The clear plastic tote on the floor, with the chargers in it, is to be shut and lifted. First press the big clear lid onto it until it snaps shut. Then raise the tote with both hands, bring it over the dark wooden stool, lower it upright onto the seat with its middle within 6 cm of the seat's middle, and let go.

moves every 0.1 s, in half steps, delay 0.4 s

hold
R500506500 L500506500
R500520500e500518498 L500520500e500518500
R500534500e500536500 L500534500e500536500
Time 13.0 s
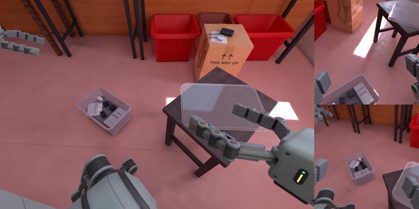C555 R526557284446540574584536542116e549593180 L397575366581554523541475412116e352594285

R500542500e500544502 L500542500e500542500
R500534500e502538502 L500536500e498538502
R500524500e502526502 L500524500e498526502
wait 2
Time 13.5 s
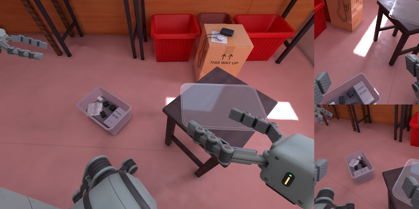C555 R526563284446540574584536542116e549597179 L397581366581554523541475412116e352598284

hold
hold
hold
L506526501502508502496e486490485
L514554501504516504489e484490482
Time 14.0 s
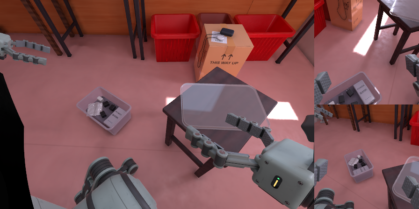C555 R526567284446540574584536542116e549602180 L397584366581554523541475412116e352603285

L520580500507522505500e499502490
L524598501507528505481
L526606501507530505500
L526608501509530507487
L524606501509530509500
L524606501509532509491
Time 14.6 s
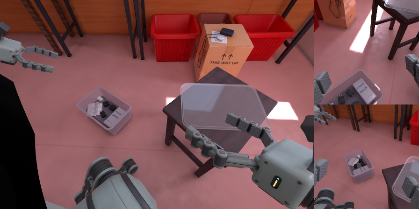C555 R526567284446540574584536542116e549603180 L400595366582555515532479408113e350602282

L526606501509532507500
L526606501509530507490e521510530
L524606501509530509500e525510532
L524606501509530509490e526508535
L524606501509530509500e528506539
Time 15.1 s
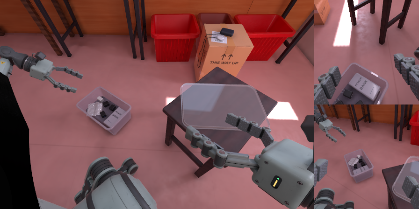C555 R526567284446540574584536542116e549602180 L407625367580560495503487401086e354605286

L524606501509530507491e533508543
L524604503509530507500e539506546
L524606501511530509491e547508547
L524606501511530509500e555508548
L524602503509528509494e562508550
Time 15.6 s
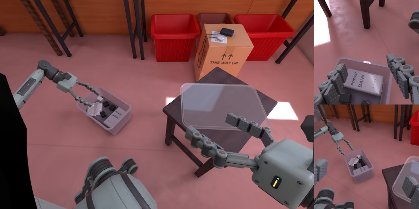C555 R526567284446540574584536541116e549602180 L414655367572565476474494404068e361607297

L521584504509522507500e557506542
L514560503507516505500e545502529
L506530501504508504500
hold
L500500500
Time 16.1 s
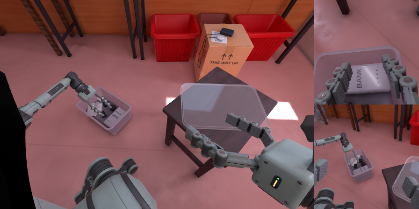C555 R526567284446540574584535541116e549603180 L421684367559572462447499415050e376609311

hold
L500504498
L503516494
L509532489500500502500
L514546482
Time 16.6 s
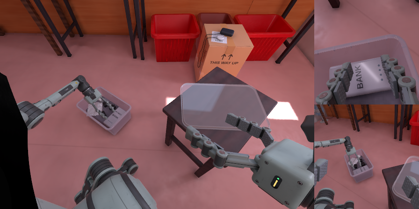C555 R526567284446540574584536542116e549602180 L423692368554574460441500419050e382609315

L518554478502500502500
L522542478
L528524477
L535510474500498500500
L541506466498496498500
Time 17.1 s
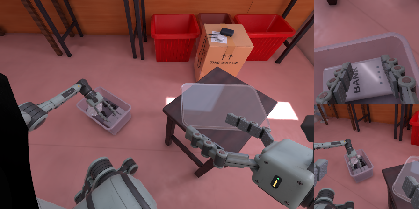C555 R526567284446540574584536542116e549603180 L425698365554575460441500419050e385611315

L550506457498494496500e497526452
L559506450495492494500
L567506445495490492500
L571508444495490492500
L574508442495490492500
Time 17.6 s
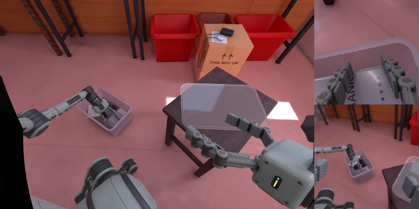C555 R526567284446540574584536542116e549602180 L433704358554575462442500418050e386615310

L576508442495490492500e518526446
L577508444495490492500e525526447
L579508445495490492500
L575508450495490492500
L571510452495490492500
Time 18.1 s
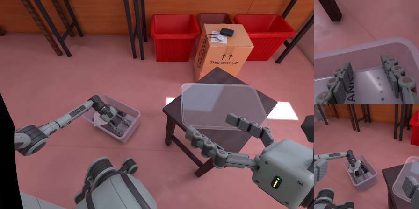C555 R526567284446540574584536542116e549602180 L450704345561571465450500413051e386621296

L566510457497492494500
L558510462497494494500e529514469
L545510469498496496500
L534510476498496498500
L518510484
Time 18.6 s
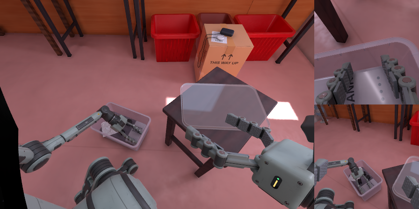C555 R526567284446540574584536542116e549602180 L469704333569566469459500409051e391626284

hold
hold
L490494501496498498503
L479476508492496497506
L478448522483490496500
